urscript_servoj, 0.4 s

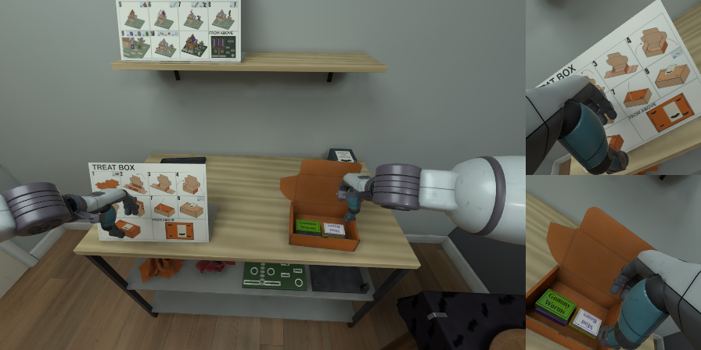R joints 101 70 -108 134 36 -70 85, 556 -270 208, 7 -1 -100, 99 -13 7, 60, tips 22 17 153, 30 98 154, 5 98 154. L joints 91 89 -101 127 43 -47 58, 533 423 177, 6 0 -100, -100 0 -6, 60, tips 21 -18 153, 30 -98 154, 6 -98 154. Torso joints 557. Base. Camera 130 -1 706, 76 -1 -65, -1 -100 0
servoj([1.7601, 1.2188, -1.8848, 2.3388, 0.6331, -1.2169, 1.4879]) # right
rq_move(126) # right
set_thumb([0.022, 0.017, 0.153]) # right
set_index([0.030, 0.098, 0.154]) # right
set_middle([0.005, 0.098, 0.154]) # right
servoj([1.5828, 1.5545, -1.7588, 2.2238, 0.7424, -0.8235, 1.0138]) # left
rq_move(126) # left
set_thumb([0.021, -0.018, 0.153]) # left
set_index([0.030, -0.098, 0.154]) # left
set_middle([0.006, -0.098, 0.154]) # left
set_torso([0.557])
set_base([0.000, 0.000, 0.0000])

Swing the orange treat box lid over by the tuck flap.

servoj([1.7597, 1.1126, -1.8762, 2.3078, 0.6357, -1.2471, 1.5276]) # right
rq_move(125) # right
set_index([0.030, 0.097, 0.154]) # right
set_middle([0.005, 0.099, 0.154]) # right
servoj([1.5833, 1.5559, -1.7584, 2.2242, 0.7427, -0.8219, 1.0134]) # left
rq_move(125) # left
set_thumb([0.022, -0.017, 0.153]) # left
set_index([0.030, -0.099, 0.154]) # left
set_base([-0.012, -0.026, -0.0204])
